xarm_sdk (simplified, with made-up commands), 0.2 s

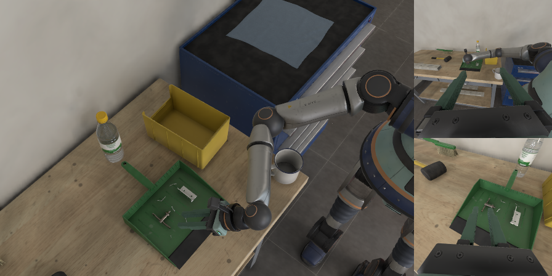R 587 -449 989, 36 -73 -57, -91 -41 -6, 22. L 324 63 1271, 16 -96 -24, -98 -18 7, 80. Camera 885 -133 2046, -43 -35 -83, -64 77 1
right.set_servo_cartesian([587.0, -449.0, 989.2, -174.4, -54.7, -70.6])
right.set_gripper_position(236)
left.set_servo_cartesian([324.1, 63.4, 1271.3, 164.7, -75.4, -65.0])
left.set_gripper_position(850)

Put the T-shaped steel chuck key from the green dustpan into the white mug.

right.set_servo_cartesian([593.5, -443.3, 977.3, -177.1, -54.5, -75.8])
left.set_servo_cartesian([324.2, 63.6, 1271.4, 164.6, -75.4, -64.9])
